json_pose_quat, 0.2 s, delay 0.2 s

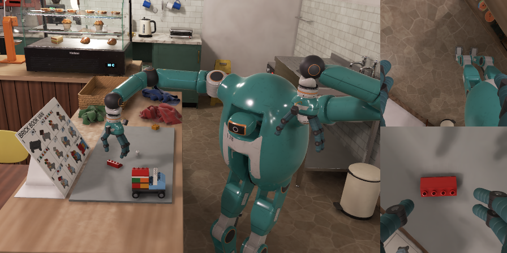R 495 -403 84, 0 1 -100, -25 97 1, 75, tips 0 -47 145, 12 46 146, -12 45 146. L 285 319 340, 0 0 -100, 0 -100 0, 126, tips 0 75 145, 12 -74 147, -12 -74 147. Base. Camera 1292 769 807, -68 -62 -39, -69 72 5
{"right": {"position": [0.495, -0.403, 0.084], "rotation": [0.002, -0.128, 0.992, 0.003], "gripper": 0.075, "thumb": [0.000, -0.047, 0.145], "index": [0.012, 0.046, 0.146], "middle": [-0.012, 0.045, 0.146]}, "left": {"position": [0.285, 0.319, 0.340], "rotation": [0.002, 1.000, 0.001, 0.000], "gripper": 0.126, "thumb": [0.000, 0.075, 0.145], "index": [0.012, -0.074, 0.147], "middle": [-0.012, -0.074, 0.147]}, "base": [0.000, 0.000, 0.000]}

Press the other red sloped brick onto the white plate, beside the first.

{"right": {"position": [0.493, -0.415, 0.077], "rotation": [0.002, -0.121, 0.993, 0.004], "gripper": 0.076, "thumb": [0.000, -0.048, 0.145], "middle": [-0.012, 0.046, 0.146]}, "left": {"position": [0.286, 0.319, 0.340]}}
